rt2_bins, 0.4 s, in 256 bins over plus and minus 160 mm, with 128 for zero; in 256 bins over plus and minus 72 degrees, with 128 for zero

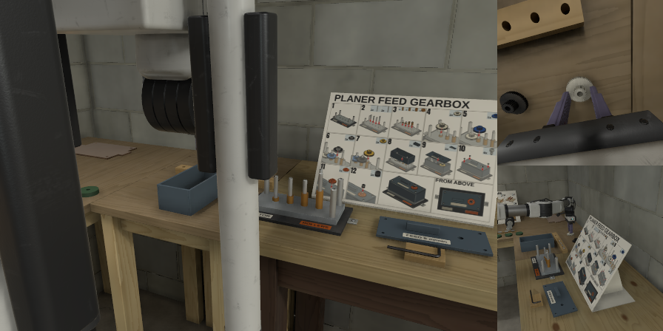R 819 327 31, 0 0 -100, -1 100 0, 37. Base. Camera -257 -343 399, 86 41 -31, 42 -91 -1

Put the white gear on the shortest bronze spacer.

0 128 128 123 128 127 128 255 128 128 128
